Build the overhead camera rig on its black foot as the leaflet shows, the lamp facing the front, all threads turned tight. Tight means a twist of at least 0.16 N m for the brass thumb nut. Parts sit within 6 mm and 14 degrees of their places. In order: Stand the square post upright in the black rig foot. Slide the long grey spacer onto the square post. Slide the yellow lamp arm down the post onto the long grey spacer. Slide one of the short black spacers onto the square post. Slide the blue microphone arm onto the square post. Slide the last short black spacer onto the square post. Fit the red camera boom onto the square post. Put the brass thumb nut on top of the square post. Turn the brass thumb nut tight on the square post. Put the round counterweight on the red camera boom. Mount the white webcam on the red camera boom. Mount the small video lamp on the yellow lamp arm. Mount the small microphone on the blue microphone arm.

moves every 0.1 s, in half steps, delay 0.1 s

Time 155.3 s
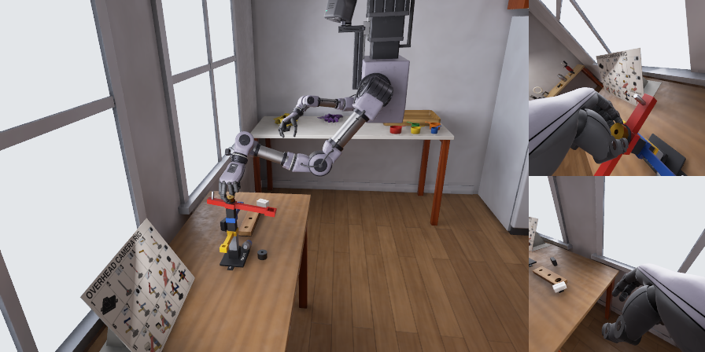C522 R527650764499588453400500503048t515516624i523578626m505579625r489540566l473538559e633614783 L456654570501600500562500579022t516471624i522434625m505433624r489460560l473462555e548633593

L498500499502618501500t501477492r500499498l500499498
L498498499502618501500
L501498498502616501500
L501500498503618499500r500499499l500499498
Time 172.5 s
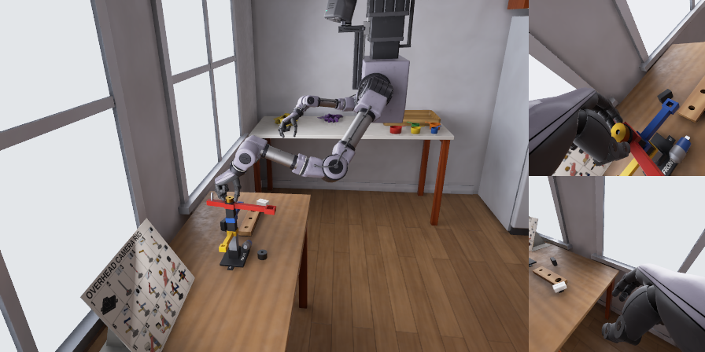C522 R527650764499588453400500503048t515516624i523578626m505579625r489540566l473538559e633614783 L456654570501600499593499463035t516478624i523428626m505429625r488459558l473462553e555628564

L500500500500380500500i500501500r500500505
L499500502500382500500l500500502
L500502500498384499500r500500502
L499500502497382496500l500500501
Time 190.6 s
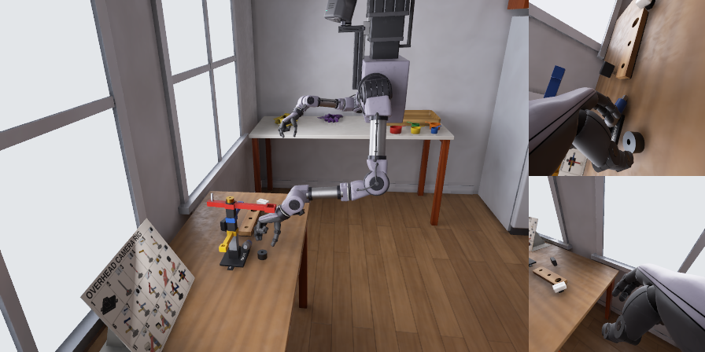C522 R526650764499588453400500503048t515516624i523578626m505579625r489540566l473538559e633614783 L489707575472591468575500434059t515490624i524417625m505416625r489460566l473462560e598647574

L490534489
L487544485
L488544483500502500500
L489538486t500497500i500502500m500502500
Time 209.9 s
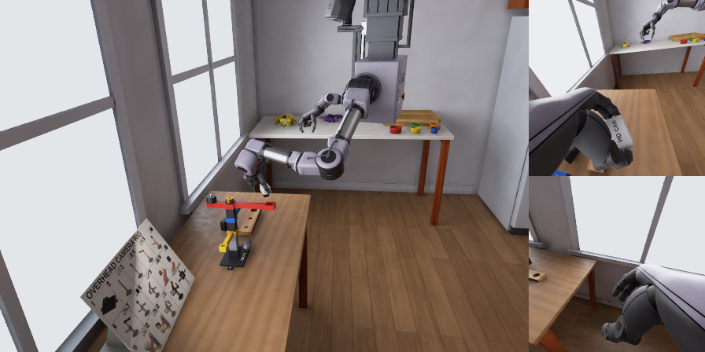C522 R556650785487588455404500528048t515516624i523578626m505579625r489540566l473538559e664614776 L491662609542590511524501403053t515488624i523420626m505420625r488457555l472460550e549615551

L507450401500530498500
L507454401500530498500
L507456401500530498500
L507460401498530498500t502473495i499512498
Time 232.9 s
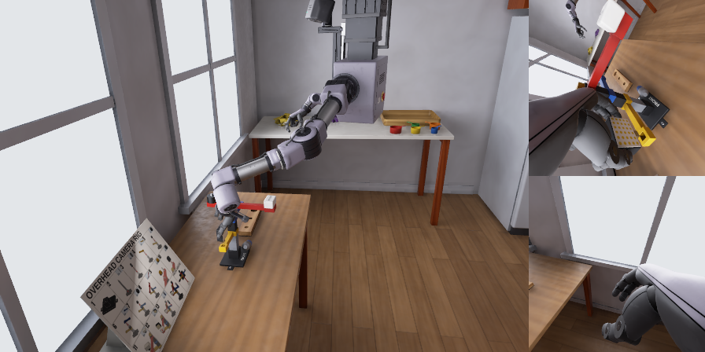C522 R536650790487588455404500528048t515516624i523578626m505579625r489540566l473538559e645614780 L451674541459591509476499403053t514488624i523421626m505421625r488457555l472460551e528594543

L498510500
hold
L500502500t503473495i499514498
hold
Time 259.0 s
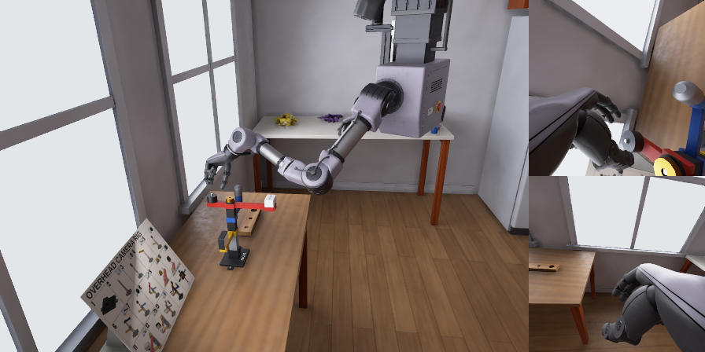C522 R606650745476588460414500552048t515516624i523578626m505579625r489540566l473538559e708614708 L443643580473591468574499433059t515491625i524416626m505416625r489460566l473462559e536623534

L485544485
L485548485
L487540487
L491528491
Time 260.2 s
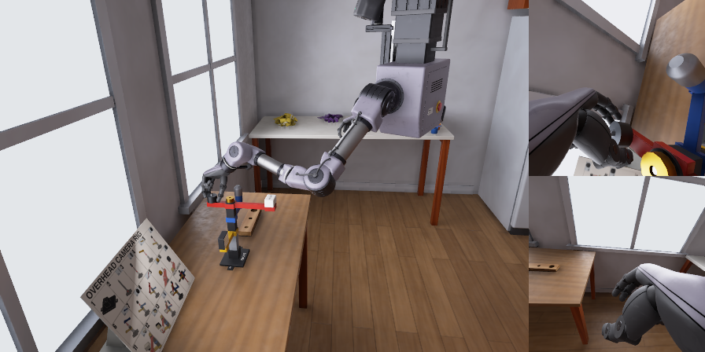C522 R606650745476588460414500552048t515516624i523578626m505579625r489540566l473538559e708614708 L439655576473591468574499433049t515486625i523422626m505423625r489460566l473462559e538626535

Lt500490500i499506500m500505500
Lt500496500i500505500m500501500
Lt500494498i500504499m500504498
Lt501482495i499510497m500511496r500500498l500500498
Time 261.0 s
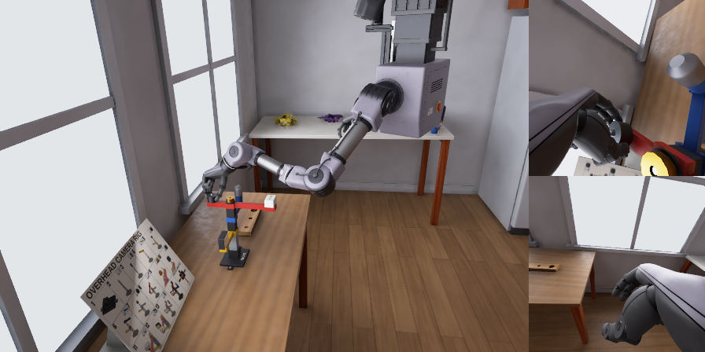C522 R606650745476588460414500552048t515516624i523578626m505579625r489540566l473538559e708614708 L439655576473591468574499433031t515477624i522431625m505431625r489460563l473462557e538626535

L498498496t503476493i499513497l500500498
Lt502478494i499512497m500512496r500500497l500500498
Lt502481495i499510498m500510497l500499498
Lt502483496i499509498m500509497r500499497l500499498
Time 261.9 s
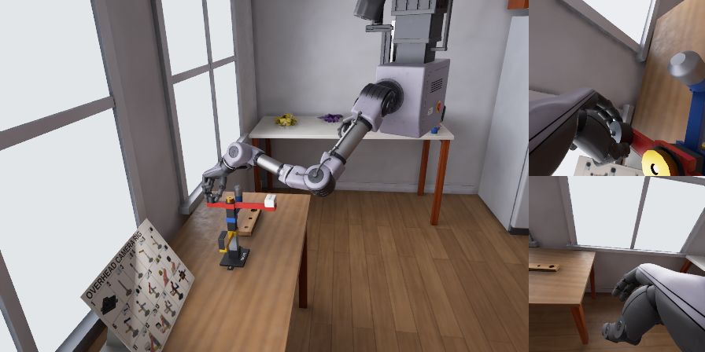C522 R606650745476588460414500552048t515516624i523578626m505579625r489540566l473538559e708614708 L439655575473591468574499433032t515478624i522431625m505431625r488459557l472461552e538625535

L500500500t500500499r500501501
Lt500500499i500499500
Lt500501500i500499500m500499500
Lt500503501i500497500m500497500
Lt500506501i501493500m500492500r500500502l500501502
Lt500505500r500501505l500501504
Lr500501506l500501505
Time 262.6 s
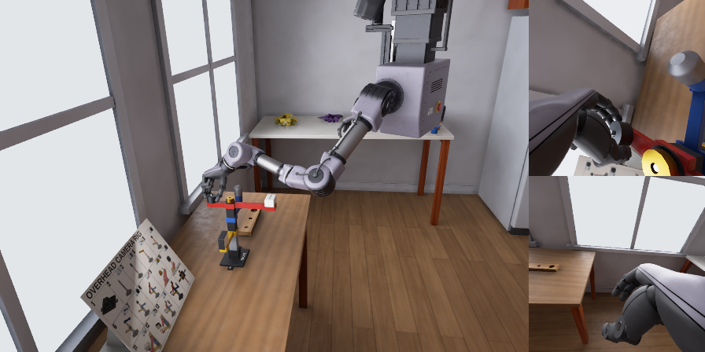C522 R606650745476588460414500552048t515516624i523578626m505579625r489540566l473538559e708614708 L439655575473591468574499433044t515483625i523424626m505424626r489460559l473462554e538625535

Lr500500505
Lr500500503l500500503
Li500499500r500500502
L502492502t500504500i500495500m500496500
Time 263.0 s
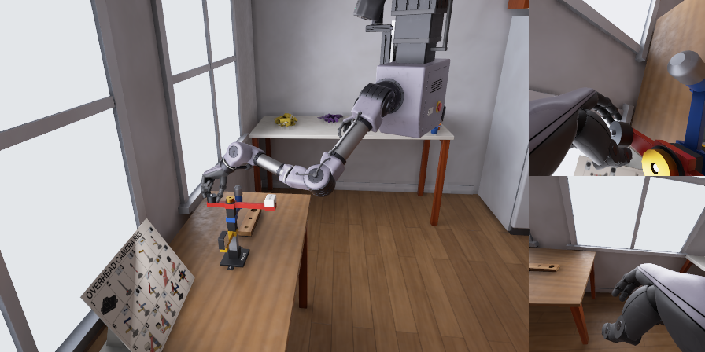C522 R606650745476588460414500552048t515516624i523578626m505579625r489540566l473538559e708614708 L439655575473591468574499433049t515485624i523422626m505421626r489460565l473462559e538625535

L504484506t500505500i501494500m500495500
L509472509
L511460513i500498500
L513446515
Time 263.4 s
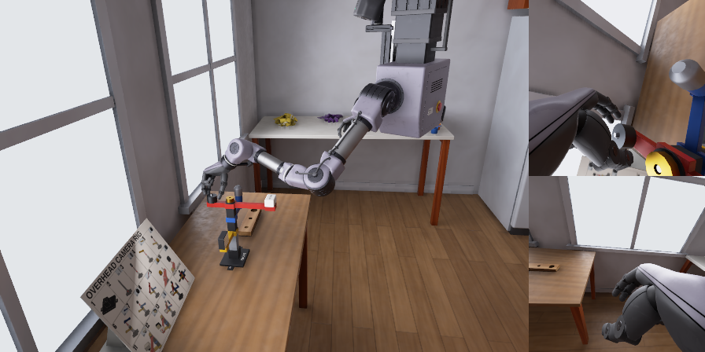C522 R606650745476588460414500552048t515516624i523578626m505579625r489540566l473538559e708614708 L440651577473591468574499433058t515489624i524416626m505417626r489460566l473462560e538624534

L513438515
L511428511
L505422508
L502420504
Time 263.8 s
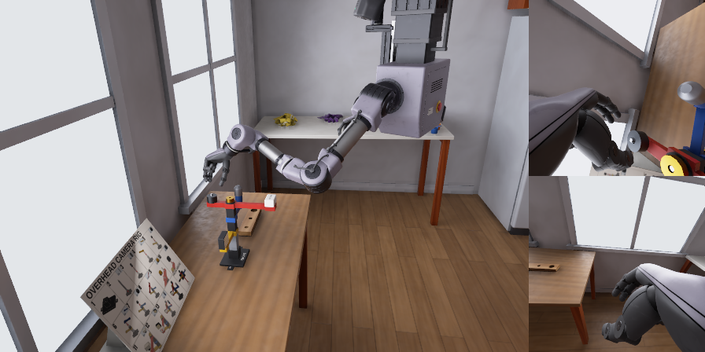C522 R606650745476588460414500552048t515516624i523578626m505579625r489540566l473538559e708614708 L442637579473591468574499433059t515490624i524416626m505416626r489460566l473462560e535621533

L500424502
L500444500
L500462500
L500482500
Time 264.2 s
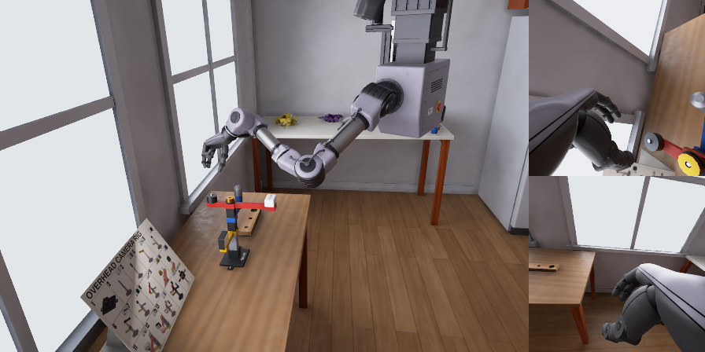C522 R606650745476588460414500552048t515516624i523578626m505579625r489540566l473538559e708614708 L442624580473591468574499433059t515490624i524416626m505416626r489460566l473462560e530615533

hold
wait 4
L500500502
hold
hold
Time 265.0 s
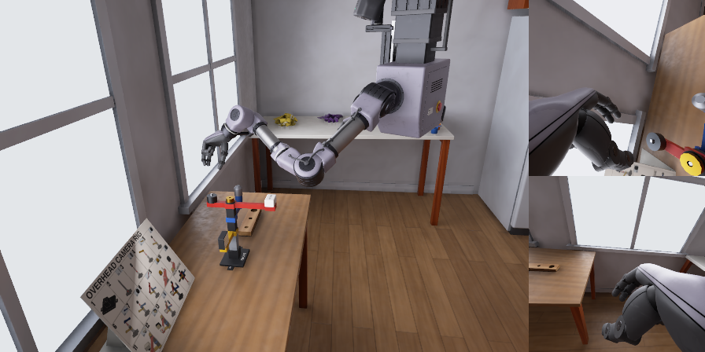C522 R606650745476588460414500552048t515516624i523578626m505579625r489540566l473538559e708614708 L442622580473591468574499433059t515490624i524416626m505416626r489460566l473462560e529615534

hold
hold
hold
hold
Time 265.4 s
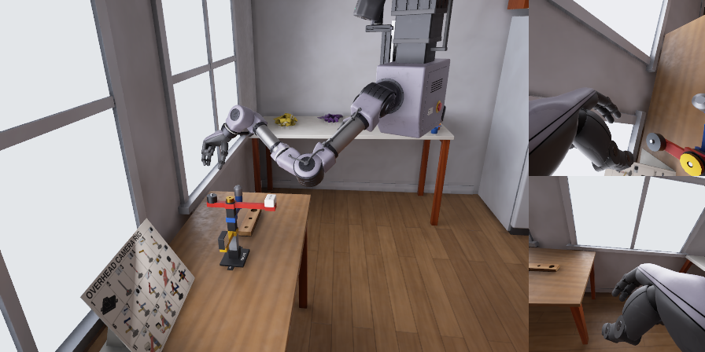C522 R606650745476588460414500552048t515516624i523578626m505579625r489540566l473538559e708614708 L442622580473591468574499433059t515490624i524416626m505416626r489460566l473462560e529615534

hold
hold
hold
hold
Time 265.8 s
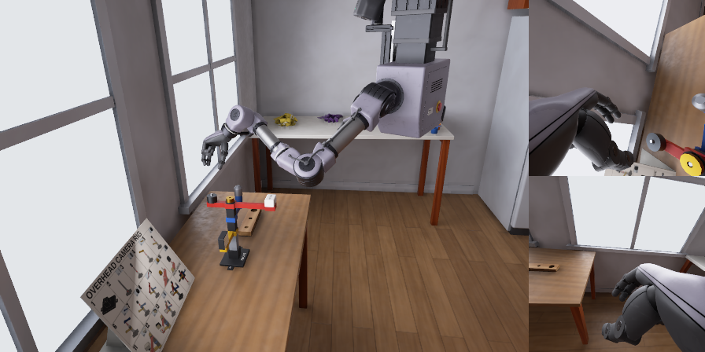C522 R606650745476588460414500552048t515516624i523578626m505579625r489540566l473538559e708614708 L442622580473591468574499433059t515490624i524416626m505416626r489460566l473462560e529615534

done
